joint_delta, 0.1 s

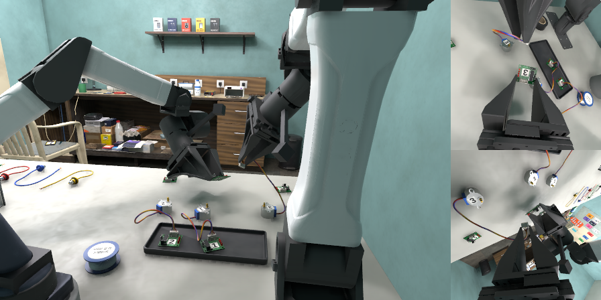R joints 4 -6 118 46 54 -9, 339 -186 916, 27 60 -75, -43 77 47, 13. L joints 38 54 59 70 38 101, 343 -122 873, -51 -60 -62, -84 50 22, 34. Camera -183 -252 1092, 94 19 -29, 21 -98 2

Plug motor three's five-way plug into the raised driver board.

R515474513488479407490 L500500500500500500490
